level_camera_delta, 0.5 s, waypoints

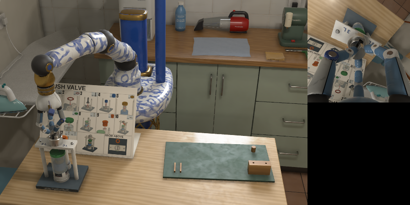R -383 849 1268, 1 100 -3, -98 1 18, 19, tips 0 -11 146, 18 11 146, -18 10 146. Base. Camera 1102, -1 51 86, 100 1 0

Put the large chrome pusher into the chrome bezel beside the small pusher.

R500514501500500500485t500511494i486491493m516490492
